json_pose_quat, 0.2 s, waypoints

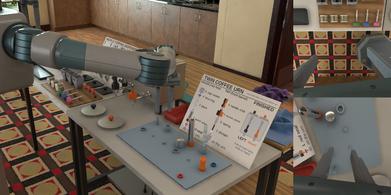R 562 -418 164, -1 1 -100, -86 52 1, 44. L 420 472 432, 0 0 -100, 0 -100 0, 128. Base. Camera -402 -1267 790, 65 64 -41, 71 -71 1
{"right": {"position": [0.562, -0.418, 0.164], "rotation": [0.001, 0.491, -0.871, -0.004], "gripper": 0.044}, "left": {"position": [0.420, 0.472, 0.432], "rotation": [0.001, 1.000, 0.001, -0.001], "gripper": 0.128}, "base": [0.000, 0.000, 0.000]}

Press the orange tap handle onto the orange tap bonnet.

{"right": {"position": [0.543, -0.498, 0.148], "rotation": [-0.001, 0.668, -0.744, 0.001]}, "left": {"rotation": [0.000, 1.000, 0.001, -0.001]}}
